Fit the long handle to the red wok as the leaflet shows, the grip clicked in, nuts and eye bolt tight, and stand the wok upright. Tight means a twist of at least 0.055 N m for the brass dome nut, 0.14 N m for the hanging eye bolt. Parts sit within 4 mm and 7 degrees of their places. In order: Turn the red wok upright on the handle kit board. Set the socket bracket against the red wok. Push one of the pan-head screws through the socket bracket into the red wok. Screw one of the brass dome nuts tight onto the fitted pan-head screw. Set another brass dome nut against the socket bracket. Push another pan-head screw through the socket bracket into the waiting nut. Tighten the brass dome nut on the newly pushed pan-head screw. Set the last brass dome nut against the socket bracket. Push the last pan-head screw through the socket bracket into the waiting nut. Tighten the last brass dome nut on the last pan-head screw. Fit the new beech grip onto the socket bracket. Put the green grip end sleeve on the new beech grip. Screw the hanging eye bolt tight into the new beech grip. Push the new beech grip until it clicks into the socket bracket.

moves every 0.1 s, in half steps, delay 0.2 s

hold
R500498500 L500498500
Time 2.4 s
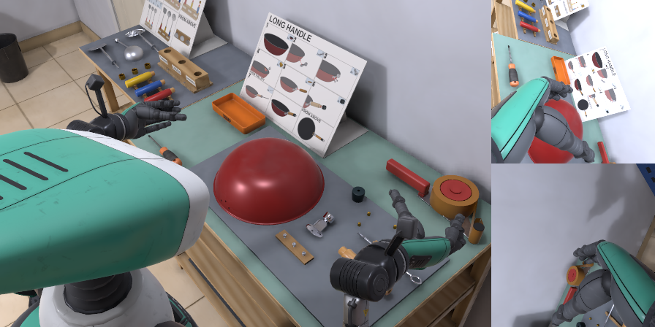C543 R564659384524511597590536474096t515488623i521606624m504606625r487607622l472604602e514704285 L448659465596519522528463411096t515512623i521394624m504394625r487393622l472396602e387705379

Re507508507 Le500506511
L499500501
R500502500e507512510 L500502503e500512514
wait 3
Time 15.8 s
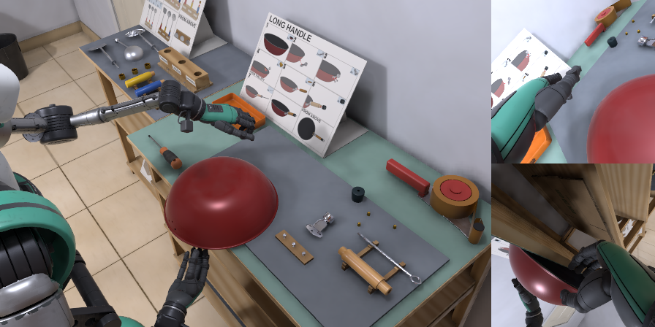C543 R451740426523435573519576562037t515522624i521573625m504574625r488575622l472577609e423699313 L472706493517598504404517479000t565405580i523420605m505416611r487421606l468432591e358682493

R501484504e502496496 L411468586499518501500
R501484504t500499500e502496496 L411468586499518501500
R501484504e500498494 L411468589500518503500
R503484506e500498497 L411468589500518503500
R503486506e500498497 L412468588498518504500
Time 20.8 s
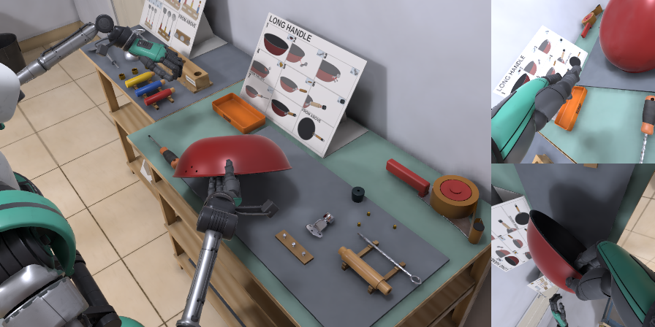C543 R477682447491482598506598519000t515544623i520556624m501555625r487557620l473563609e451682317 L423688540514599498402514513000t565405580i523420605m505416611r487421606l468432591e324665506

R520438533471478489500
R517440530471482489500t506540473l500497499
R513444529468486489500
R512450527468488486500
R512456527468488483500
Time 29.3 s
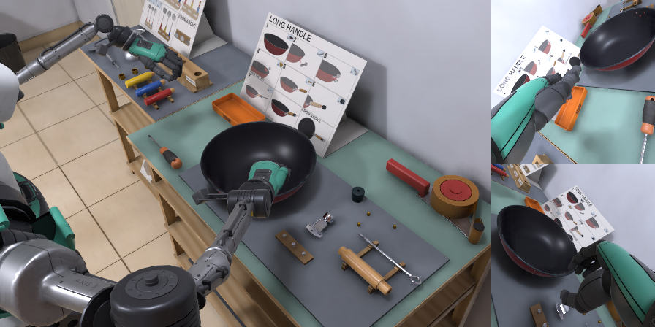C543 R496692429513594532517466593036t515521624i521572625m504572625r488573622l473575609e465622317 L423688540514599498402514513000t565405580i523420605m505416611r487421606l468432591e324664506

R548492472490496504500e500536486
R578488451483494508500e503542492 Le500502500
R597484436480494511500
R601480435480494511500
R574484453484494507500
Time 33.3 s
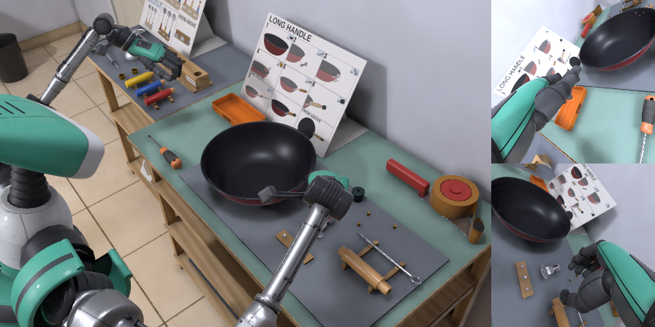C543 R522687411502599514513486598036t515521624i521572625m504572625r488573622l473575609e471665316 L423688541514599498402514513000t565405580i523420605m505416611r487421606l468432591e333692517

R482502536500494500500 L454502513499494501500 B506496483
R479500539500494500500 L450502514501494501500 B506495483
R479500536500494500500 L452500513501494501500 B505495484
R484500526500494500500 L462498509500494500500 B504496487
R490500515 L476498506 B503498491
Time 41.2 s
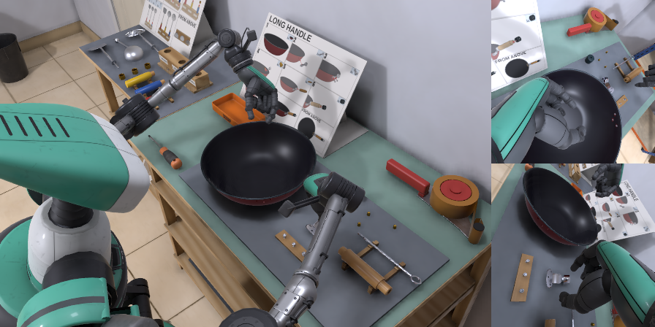C543 R524706425507599511473492596021t515520624i515569624m506543574r490540566l479539559e490661325 L494690494486552416417447482023t515480624i516427625m506456573r490460566l478461559e409694511

R501530524497480494500 L527508461455462537500
R501532524497480494500t499493501 L525510460456462538500l501500500
R502532526497480494500 L525510460456464538500
R504530524497480494500 L525508460455464537500
R504530524497480494500 L524506458455462537500e477520499
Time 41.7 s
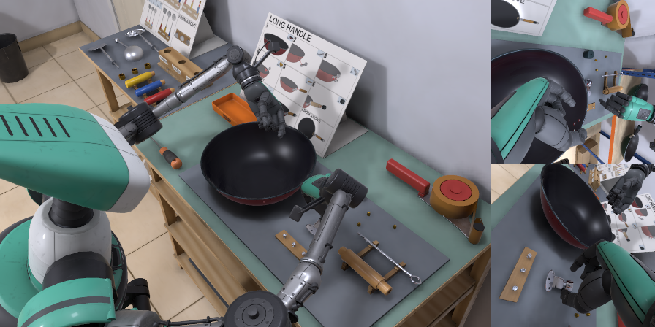C543 R524714432511599510455496589022t515521624i515573625m506543574r490540566l479539560e492666335 L502691483508512401448416486027t515482624i515424625m506456574r490460566l478461560e409700509

R501528521497482494500 L521504461458464534500
R500516514499490496500 L512502478474478522500
L503502492
R500500500 L499500499499498501500
hold
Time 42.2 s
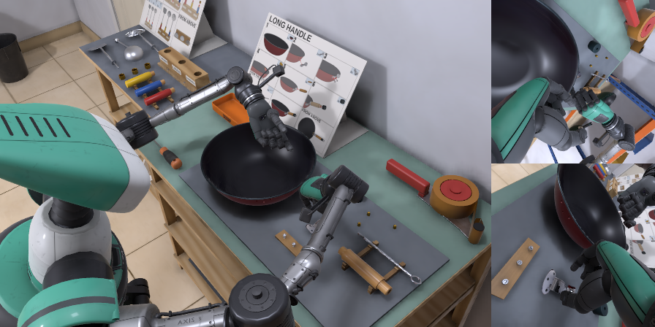C543 R525722438514599510441500581023t515520624i515573625m506543574r490540566l479539560e492671345 L509692473538484409477403507027t515483624i515424625m506456574r490460566l479461560e405705509

hold
R501518501
R504536502500498500500e500514506
R504542502e500516508
R503536503e500516506
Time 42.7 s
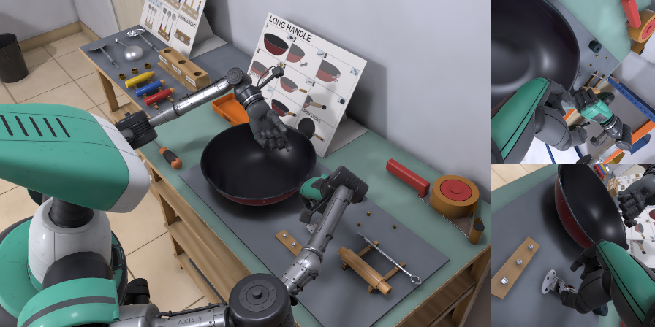C543 R525723438514599510441500581023t515520624i515573625m506543574r490540566l479539560e492672345 L509692473539484409477403508027t515483624i515424625m506456574r490460566l479461560e405705509

R503530503e500516506 L500498500
R503528503e500514508
R504516502
hold
hold
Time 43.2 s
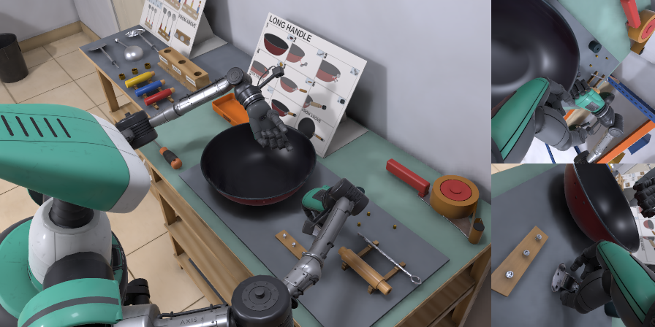C543 R526733439514599510441500580023t515520624i515573625m506543574r490540566l479539560e492676347 L509692473539484409477403508027t515483624i515424625m506456574r490460566l479461560e405705509

hold
Rt500505500i500496500
hold
Rt500505500i500495500
Rt500504500i500495500
Rt500503500i500495500
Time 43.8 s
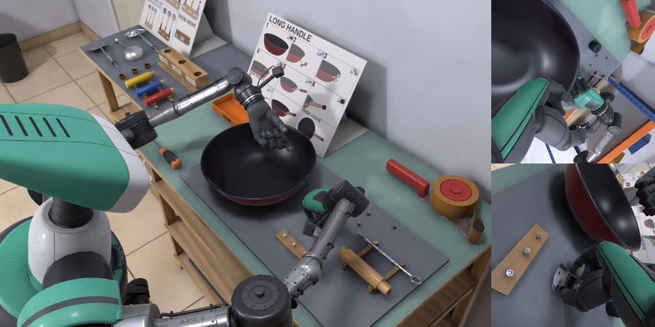C543 R527733439514599510441500580018t515524624i515571625m506543574r490540566l479539560e492676347 L509692473539484409477403508027t515483624i515424625m506456574r490460566l479461560e405705509

Rt500503500i500495500
Rt500503500i500494500
Rt500504500i500494500
Ri501494498
R500502500t501512497i502487496m500500498r500500498l500500498
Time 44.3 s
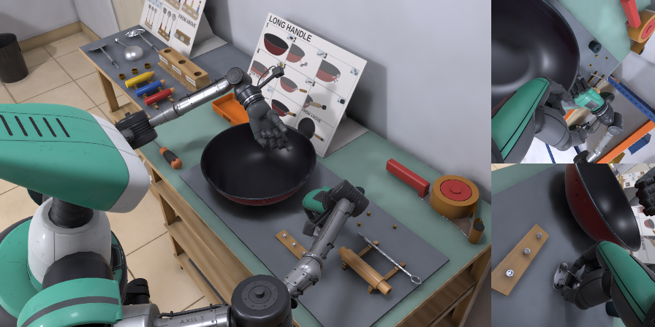C543 R527733439514599510441500580013t515528624i515567626m506543574r490540566l479539560e492676347 L509692473539484409477403508027t515483624i515424625m506456574r490460566l479461560e405705509

Rt502520493i503479492m500500497r500500497l501500497
Rt502523492i503479493m500500497
Rt503523492i504478492m500500497r500500497l501501497
Rm500500497r500500497
Rm500500497l500500498
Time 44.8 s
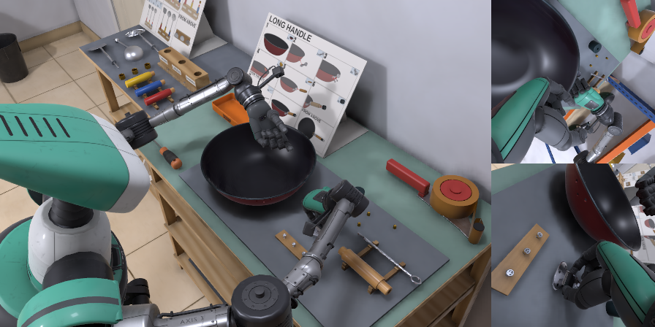C543 R527734439514599510441500580010t515529624i515565625m506544571r490540563l479539557e492676347 L509692473539484409477403508027t515483624i515424625m506456574r490460566l479461560e405705509

Rm500500497r500500497l500500498
hold
R499480499m500500497r500501497l500501498 L502498496
R499442499503500500500 L505498487
R497416500513500507500m500500497r500501498l500501498 L506496483
R490420498528498518500e504496472 L506496480
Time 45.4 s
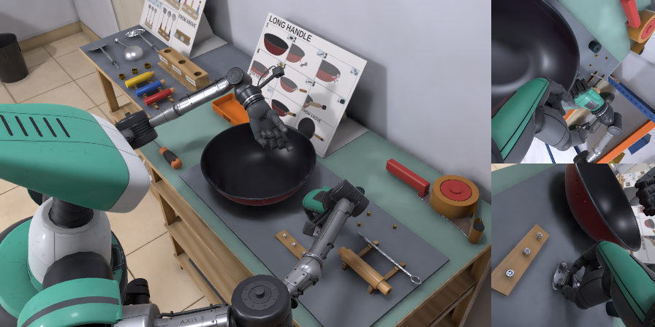C543 R526733439514599510440500580010t515529624i516565625m506544566r490540559l479540553e492676347 L509692473539484409477403508027t515483624i515424625m506456574r490460566l479461560e405705509

R487434498540496525500e504518463 L506496480
R487442498549494531500m500501499r499501499l500501499e502548465 L509496480
R484448498551494534500e498576472 L508496482
R484452498553494536500e493592481 L508496482
R484452498556494536500r500502499e486594494 L508494482
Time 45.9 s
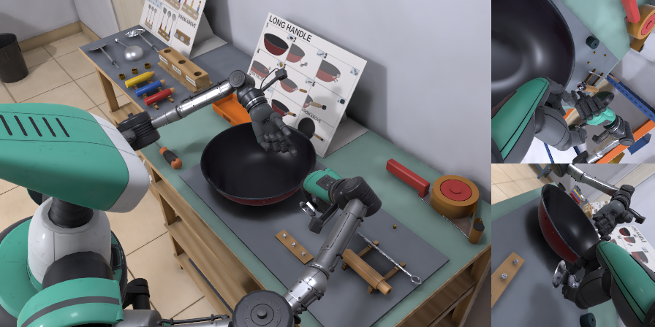C543 R523713440497593537441469574010t515530624i516565625m506544563r490541557l478541551e493678340 L511691468539484409477403508027t515483624i515424625m506456574r490460566l479461560e407705508

R486454500556496536500e480596508 L508496482
R484452501554496534500e474592522 L508496482
R483456502553494536500e468590536 L505498482
R481456504554494537500e460586548 L506496483
R481458504556494536500e456576552 L508496482
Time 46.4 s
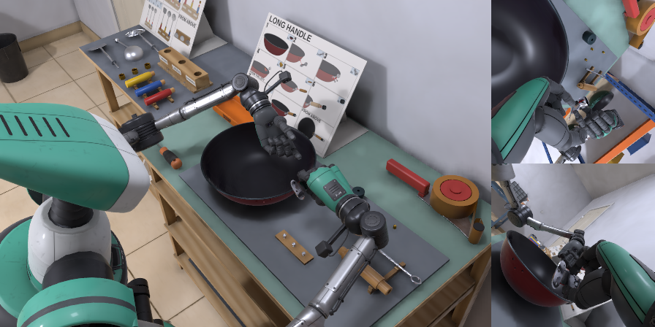C543 R518699441470560575455422544010t515530624i516565625m506545563r490543556l478542551e489701339 L514690463539484409477403507027t515483624i515424625m506456574r490460566l479461560e410706507

R486466502543496528500 L505496485
R491484503522498515500
hold
hold
hold
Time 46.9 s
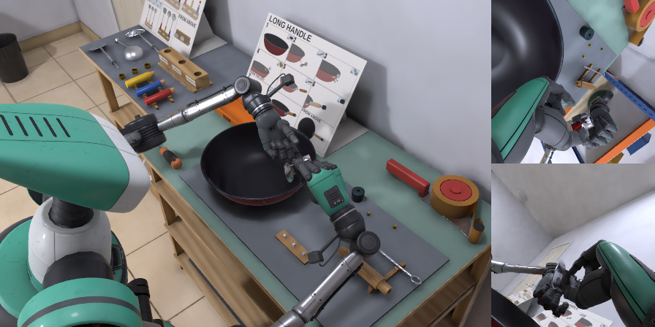C543 R514688442457518589477403508010t515530624i516565625m506545563r490543556l478542551e481717348 L515689460539484409477403508027t515483624i515424625m506456574r490460566l479461560e412706506

hold
L503498480496500498500
L510496461493502498500
L511496456493502498500
L511494462
L509494469
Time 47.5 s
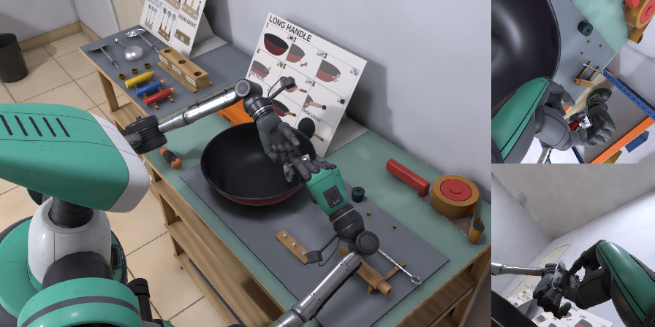C543 R514688443457517589477403508010t515530624i516565625m506545563r490543556l478542551e480717349 L516689454538481410477403511027t515483624i515424625m506456574r490460566l479461560e414708504

L506494475499500499500
L503496486
hold
hold
L500500500
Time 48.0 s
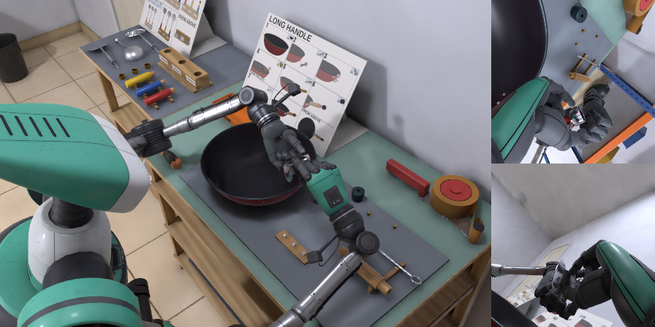C543 R514688443457517589477403508010t515530624i516565625m506545563r490543556l478542551e480717349 L518688448538479410476404512027t515483624i515424625m506456574r490460566l479461560e416708503

Lt500497500i500503500
Lt500495500i500505500
Li500505500
Lt500496500i500505500
Lt500496500i500505500
Li500505500
Lt500496500i500505500
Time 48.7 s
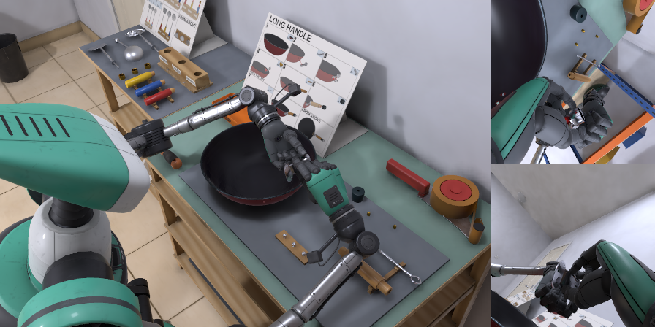C543 R514688443457517589477403508010t515530624i516565625m506545563r490543556l478542551e480717349 L518688448538479410476404512020t515478624i515429626m506457574r490460566l479461560e416708503

Lt500496500i500505500
Lt500496500i500506500
Lt500498499i500504499
Lt500493498i501508497m500500498r500500498l500500498
Lt501488497i502512496m500500497r500500497
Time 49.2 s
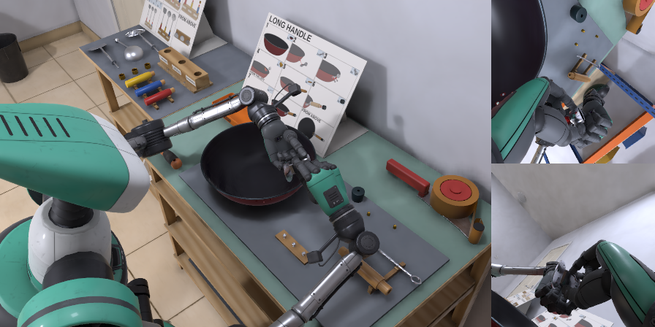C543 R514688443457517589477403508010t515530624i516565625m506545563r490543556l478542551e480717349 L518688448538479410476404512013t515474625i515435626m506457574r490460566l479461560e416708503

Lt501487497m500500497l501500497
Lt501487497i502512497m500500497r500500497
Lm500500497r500500497l501499497
Lm500500497r500500497
Lm500500497r500500497l500500498
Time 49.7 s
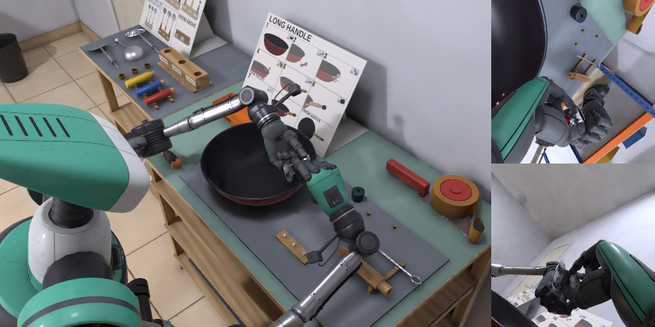C543 R514688443457517589477403508010t515530624i516565625m506545563r490543556l478542551e480717349 L518688448538479410476404512012t515473624i516436625m506456571r490460563l479461557e416708503

Rt503517495i502484495 Li501512496m500500497r500499497l500500498
Rt501506499i501494499
Rt500499500i500501500 Lm500500497r500499497l500499498
Ri500501500
Rt500498500i500502500
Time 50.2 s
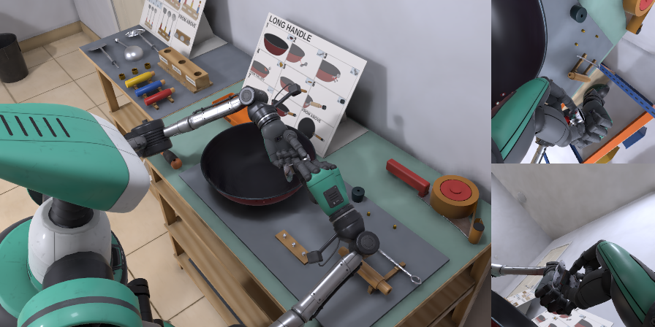C543 R514688443457517589477403508011t516529624i515565625m506545563r490543556l478542551e480717349 L518688448538479410476404512012t515473624i515436625m507456566r490459559l479460553e416708503

Rt500498500i500502500 Lm500499498r500499499l500499499
Rt500494500i500505500m500500502r500499501l500499501
Rt500493500i500506500m500499506r500499502
Rt500494500r500498506l501498505 Lr499499499
Rm500500506r500499504l501499503
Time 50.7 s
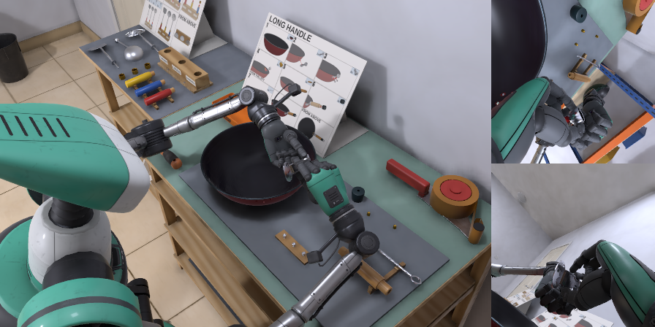C543 R514688443457517589477403508021t515523624i515572626m506544565r490543557l478541551e480717349 L518688448538479410476404512012t515473624i515436625m507455563r490458556l478458551e416708503

Rm500500506r500498506l501499506
Rr500499505l500499504
Rl500499504
Rm500500501r500500502
Rr500500501
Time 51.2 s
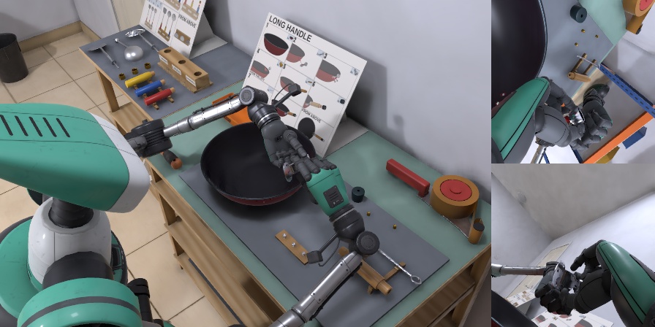C543 R514688443457517589477403508024t515520624i516574626m506544573r490540564l478539558e480717349 L518688448538479410476404512013t515473624i515436625m507455563r490458556l478458551e416708503

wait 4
R499498499
hold
hold
hold
R511494476
R524488450
R535484429e505496476
R536484425e503498483
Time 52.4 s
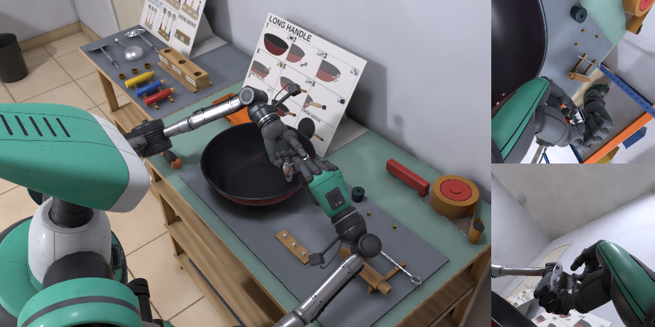C543 R516687437457517589477403508024t515519624i516574626m506544574r490540566l478539559e481717346 L518688448538479410476404512013t515473624i515436625m507455563r490458556l478458551e416708503

R523490451e503500492
hold
hold
hold
R499500499
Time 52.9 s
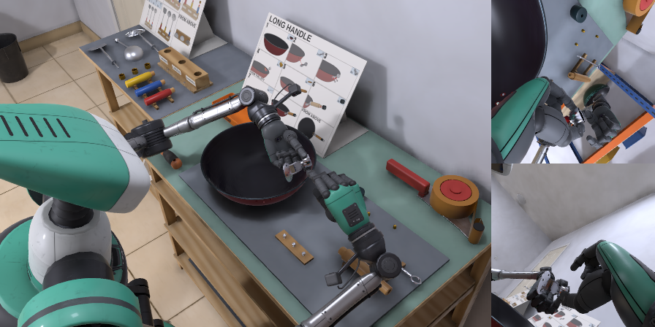C543 R521685427457517589477403508024t515519624i516574626m506544574r490540566l478539559e481717343 L518688448538479410476404512013t515473624i515436625m507455563r490458556l478458551e416708503

Rt500496501i499505501
Rt500487501i499515501
R500498500t500477501i500525500
Rt500474498i500525497
Rt500481497i501516497
hold
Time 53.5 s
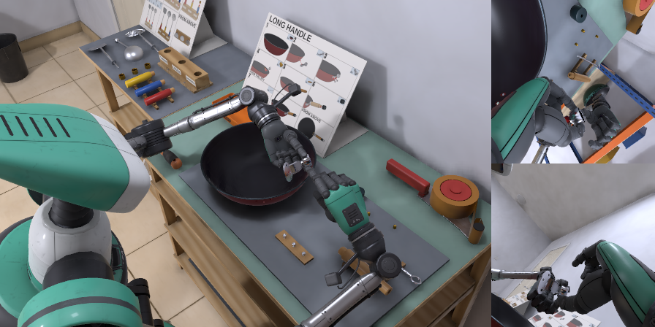C543 R521685427457517589477403508045t515507626i515590627m506544574r490540566l478539559e481717343 L518688448538479410476404512013t515473624i515436625m507455563r490458556l478458551e416708503

hold
hold
R490516501482514492500t500507501i500498501 L490500510519510485500
R479534504465528486500t500513501i500492501 L481500518538520470500
R473542503458534485500t500514500i499489501 L475496520545524463500
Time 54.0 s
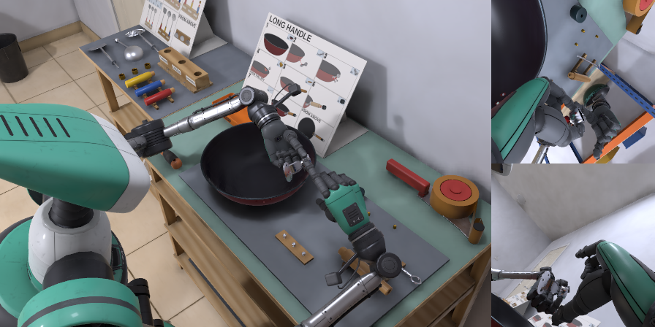C543 R521685427457517589477403508072t515488623i515605624m506544574r490540566l478539559e481717344 L518688448538479410476404512013t515473624i515436625m507455563r490458556l478458551e416708503

R474542505457534483500t500512495i500489500 L475496520545526463500
R476544506457534483500t500511489i500493499 L475498520544526465500
R474544508459534483500t501512484i500491491 L475498520544524465500
R474544508459534483500t501510487i501488483e499466426 L474498519545524463500
R474542508457534483500t501511492i501490483e509450434 L473498518545526463500
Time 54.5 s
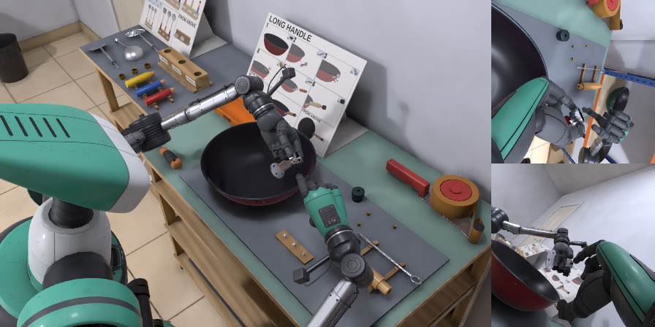C543 R517697428486553583473417549045t515508619i515591625m506544574r490540566l478539559e477720324 L512689453514507401447416487013t515473624i515436625m507455563r490458556l478458551e415704505

R474542508457534483500t501510497i501491490 L474496516544526465500
R474546511457534483500t501511499i501490497 L474498516544524465500
R476544512458534482500t501509500i502488500 L473498518545524463500e471482516
R477544511458534482500t500505500i501490500 L471498516545524463500
R477544511459534483500t500503500i500495500 L471496516544526465500
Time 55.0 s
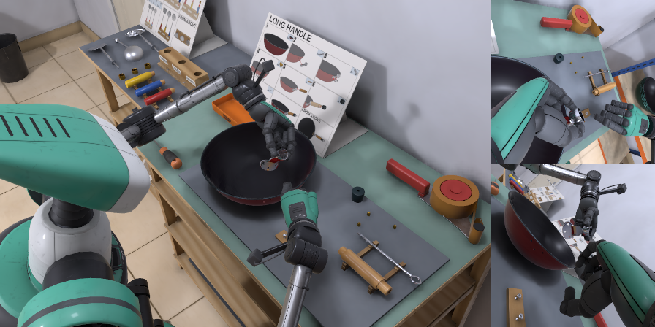C543 R511712430522583551485451586016t517526606i517571607m506544574r490540566l478539559e480707310 L504690459500547412416452474013t515473624i515436625m507455563r490458556l478458551e409700509

R478546512458536485500t500497500i500497500 L471500516544526465500
R480546514457536483500t500498500 L471500516544524465500
R481544512459532483500t500501500i500499500 L471500513539522466500
R488526508475520488500t500502499i500497499 L481500507526516478500
R494508503490508495500t500501500i500500501
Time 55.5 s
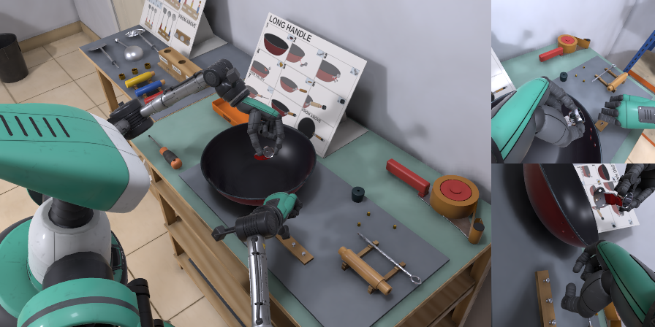C543 R506725432544590507510488599010t517528606i518563608m506544574r490540566l478539559e486705325 L496691465504578438402493484013t515473624i515436625m507455563r490458556l478458551e399697513

Rt500501500i500501500
R501500499i500501500
hold
L499498501
hold
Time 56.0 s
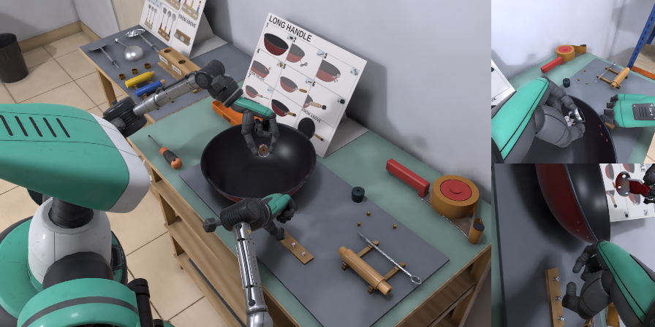C543 R505727432547588497515495599008t517531606i518563608m506544574r490540566l478539559e487705327 L495692465506582444401500489013t515473624i515436625m507455563r490458556l478458551e398697513

L499496501
hold
hold
hold
R497518500
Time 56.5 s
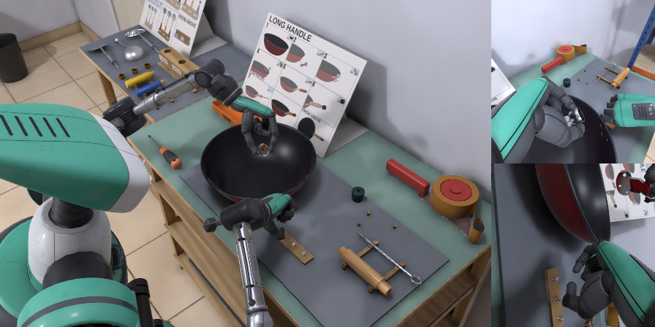C543 R505727432547588497515495599007t517531606i518563608m506544574r490540566l478539559e487705327 L495691466506582443401500489013t515473624i515436625m507455563r490458556l478458551e398696513

R496538498
R499540499
R499526499
R500512500
R499504501
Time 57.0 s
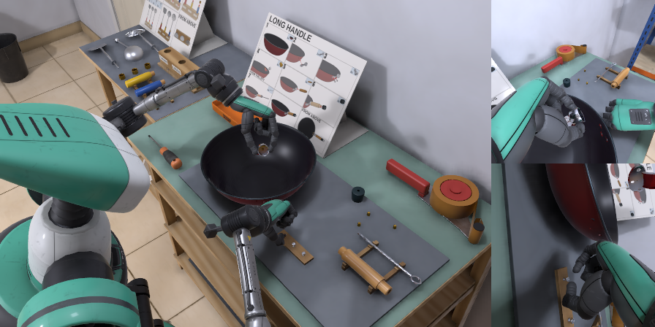C543 R505733432547588497515495599007t517531606i518563608m506544574r490540566l478539559e485708326 L495691466506582443401500489013t515473624i515436625m507455563r490458556l478458551e398696513

hold
hold
R501500499t500503500i500498500
R503502500t500505500i500495500
R503502500
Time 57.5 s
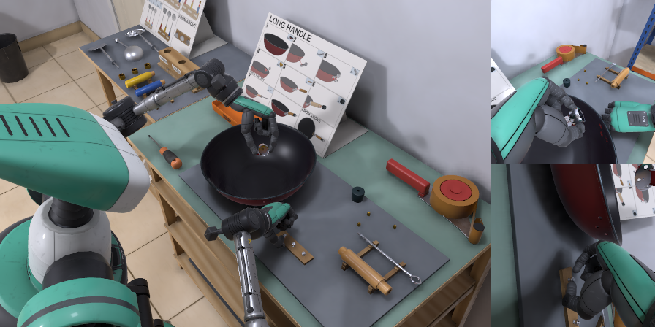C543 R505735432547588497515495599007t517531606i518563608m506544574r490540566l478539559e485709326 L495691466506582443401500489013t515473624i515436625m507455563r490458556l478458551e398696513

Ri500495500
Ri500495500
Rt500501500i500495500
Rt500502500i500495500
Rt500499499i500499499
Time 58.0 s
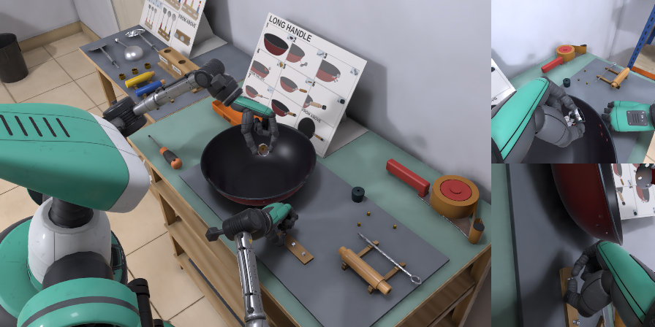C543 R505735432547588497515495599000t517536606i519556608m506544574r490540566l478539559e485709326 L495691466506582443401500489013t515473624i515436625m507455563r490458556l478458551e398696513

Rt501502498i501497498m500500498r500500499l501500499
Ri501497497m500500497r500500497l501500497
Rt501504498i501496498m500500497
Rm500500497r500500497l501500497
Rm500500497r500500497l501500498
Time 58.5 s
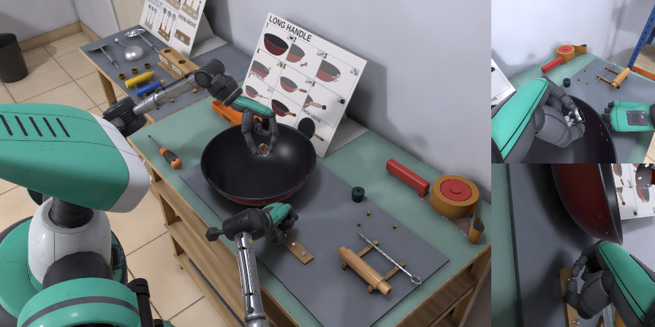C543 R505735432547588497515495599000t518535606i519555608m507544572r490540564l479539558e485709326 L495691466506582443401500489013t515473624i515436625m507455563r490458556l478458551e398696513

Rm500500497l500500498
R500498500m500500497r500500497l500500498
R500492500
R500484500m500500497r500501498l500501498
R497468500
R497458500504504504500
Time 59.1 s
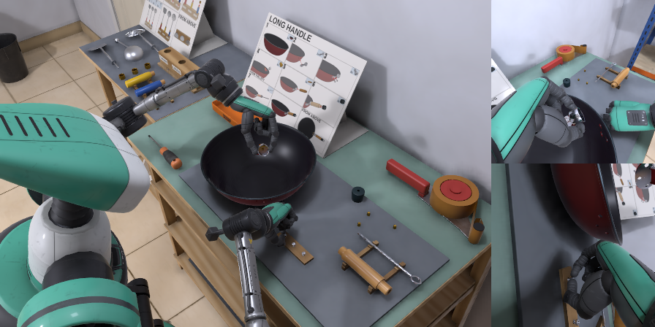C543 R506734432547588497515495599000t518535606i519555608m507544567r490540559l479539554e485708326 L495691466506582443401500489013t515473624i515436625m507455563r490458556l478458551e398696513

R497464500521512519500m500501499r499501499l500501499
R497480500536518535500
R496490498543522542500
R494492500545522542500
R493494501547522544500
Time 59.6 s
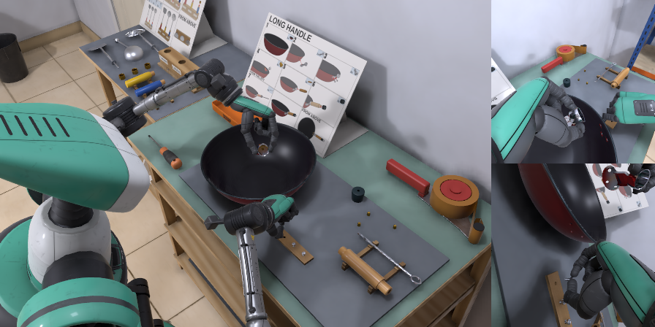C543 R504727432535593507524484596000t518535606i519555608m507545564r490541558l478541552e484709324 L495691466506582443401500489013t515473624i515436625m507455563r490458556l478458551e398696513

R494494500547524544500
R494496500544524544500e461538468
R493496501544522544500
R493498501545522542500
R492500500545524542500
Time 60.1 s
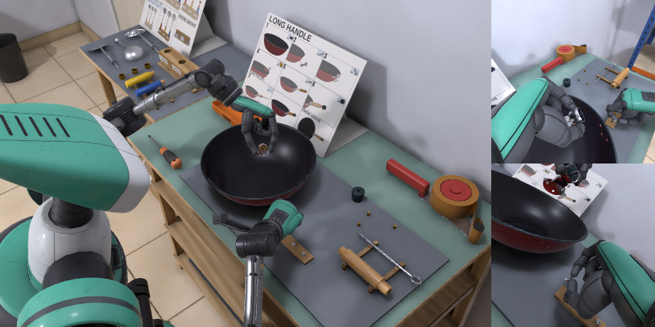C543 R501725434500589546557462573000t518535606i519555608m507545564r490542558l478541552e473722314 L495691466506582443401500489013t515473624i515436625m507455563r490458556l478458551e398696513

R490500501547524544500
R489500502547522544500
R489500502545522542500
R489500502545524542500
R487500504544524544500
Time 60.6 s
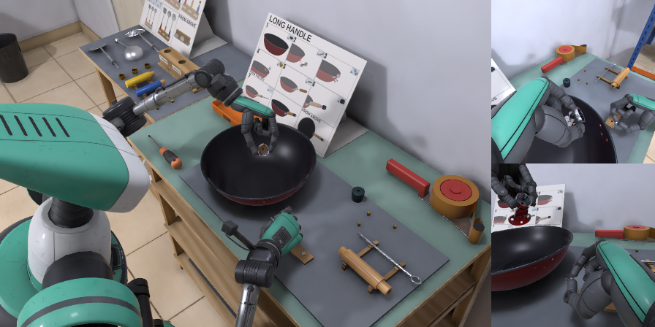C543 R499724436484561578583465544000t518535606i519555608m507545564r490542558l478541552e459733312 L495691466506582443401500489013t515473624i515436625m507455563r490458556l478458551e398696513

R486502505544524544500
R486502505545524542500
R487502504543522539500
R493502504526514525500
R497500503510506510500
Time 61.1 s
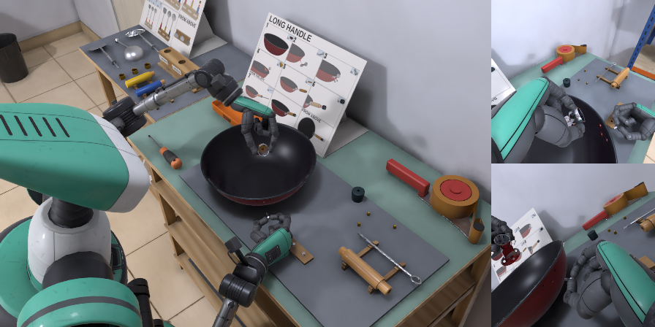C543 R495722437488517598598490514000t518535606i519555608m507545564r490542558l478541552e432748322 L495691466506582443401500489013t515473624i515436625m507455563r490458556l478458551e398696513

hold
hold
L498506460
L497510421500502500500
L497512401500504500500
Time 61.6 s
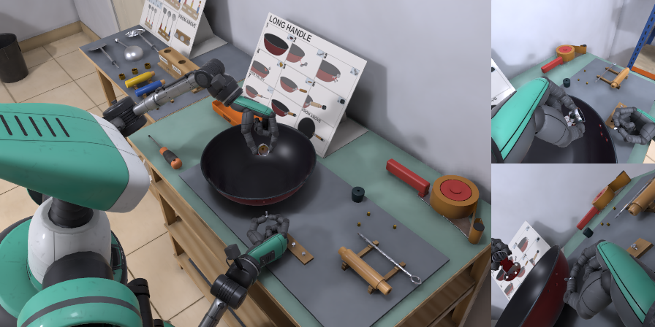C543 R495722438493504600600500507000t518535606i519555608m507545564r490542558l478541552e422750327 L495691466506582443401500489013t515473624i515436625m507455563r490458556l478458551e398696513

L496512402500504500500
L496514411499504499500
L497520423499504499500
L497532448
L499544473
